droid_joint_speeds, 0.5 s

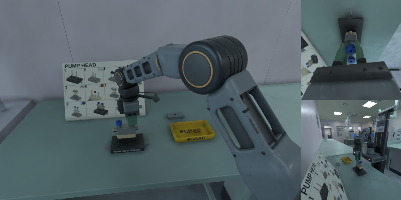R joints -36 35 82 0 63 -66, 485 310 132, 1 0 -100, -98 -21 0, 24. Torso joints 456. Base. Camera -86 253 544, 87 -3 -49, -5 -100 -2

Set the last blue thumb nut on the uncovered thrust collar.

[0.00, 0.00, 0.00, 0.00, 0.01, 2.09, 1.00, 0.000, 0.000, 0.000, 0.000]
